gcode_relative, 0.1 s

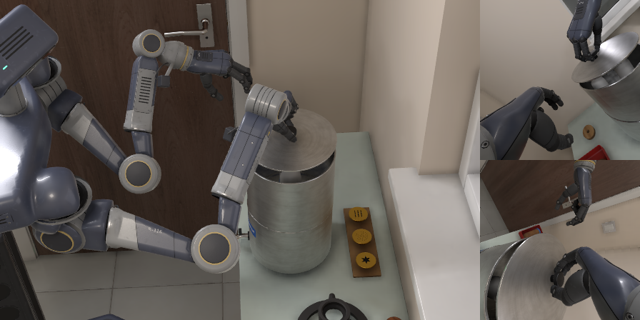R 603 -57 391, 47 -2 -88, 1 100 -2, 23, tips 15 27 124, 24 64 125, 6 66 125, -10 43 56, -22 41 51. L 531 148 375, 41 -5 -91, -85 33 -41, 59, tips 15 -10 124, 24 -83 125, 6 -84 125, -10 -40 66, -22 -39 60. Base. Camera 161 -1295 1569, 18 70 -69, 95 -30 -5

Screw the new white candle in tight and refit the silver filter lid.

T1 G91 G1 X-0.6 Y0.3 Z-6.5 A0.0 B0.0 C0.0 S9.0
T2 G91 G1 X0.0 Y0.0 Z0.0 A0.0 B0.0 C0.0 S58.6
